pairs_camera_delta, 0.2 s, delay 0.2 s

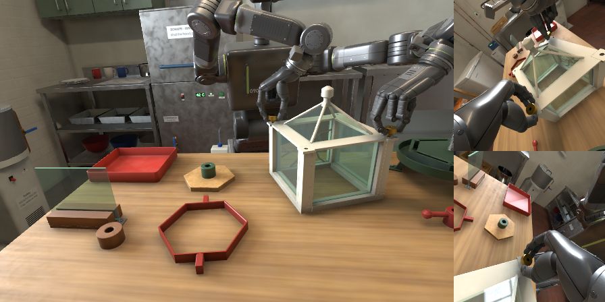R 132 -103 753, 7 92 39, -86 -14 49, 22, tips 15 28 125, 24 65 126, 7 65 126, -10 40 66, -21 39 59. L 371 -54 600, 7 92 40, 100 -9 4, 23, tips 15 -27 125, 24 -65 126, 6 -65 126, -10 -40 66, -21 -39 60. Base. Camera 399, -7 -92 -39

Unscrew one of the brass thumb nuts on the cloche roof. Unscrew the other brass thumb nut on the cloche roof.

R: position x=+0 y=+0 z=+0 rotation rx=-1.6 ry=-23.9 rz=-10.3 grip=-17 thumb thumb_x=+1 thumb_y=+13 thumb_z=-4 index index_x=-1 index_y=-5 index_z=-2 middle middle_x=-1 middle_y=-5 middle_z=-3 ring ring_x=+0 ring_y=+0 ring_z=-3 little little_x=+0 little_y=+0 little_z=-3 | L: position x=+0 y=+0 z=-1 rotation rx=-1.6 ry=-21.1 rz=-9.3 grip=-17 thumb thumb_x=+1 thumb_y=-13 thumb_z=-4 index index_x=-1 index_y=+5 index_z=-2 middle middle_x=+0 middle_y=+5 middle_z=-3 ring ring_x=+0 ring_y=+0 ring_z=-3 little little_x=+0 little_y=+0 little_z=-2 | base forward=+0 left=+0 turn_left=+0.0
